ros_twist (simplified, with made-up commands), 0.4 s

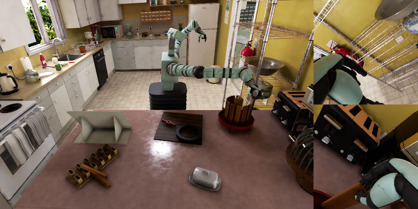R 585 -570 247, -1 0 -100, 96 -28 0, 6, tips 13 31 104, 19 49 105, 6 49 104. L 359 352 456, 0 1 -100, -96 -29 0, 39, tips 13 -4 105, 13 -75 105, 5 -36 62. Base. Camera 0 -1739 879, -7 86 -50, 100 5 -5

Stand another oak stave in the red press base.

right_twist: {linear: {x: -0.002, y: -0.002, z: -0.004}, angular: {x: 0.00, y: 0.00, z: 0.00}}
right_gripper: {position: 0.000}
right_thumb: {thumb_x: 0.000, thumb_y: 0.000, thumb_z: 0.000}
right_index: {index_x: 0.000, index_y: 0.000, index_z: 0.000}
right_middle: {middle_x: 0.000, middle_y: 0.000, middle_z: 0.000}
left_twist: {linear: {x: 0.000, y: 0.000, z: 0.000}, angular: {x: 0.00, y: 0.00, z: 0.00}}
left_gripper: {position: 0.039}
left_thumb: {thumb_x: 0.000, thumb_y: 0.000, thumb_z: 0.000}
left_index: {index_x: 0.000, index_y: 0.000, index_z: 0.000}
left_middle: {middle_x: 0.000, middle_y: 0.000, middle_z: 0.000}
cmd_vel: {linear: {x: 0.000, y: 0.000}, angular: {z: 0.000}}
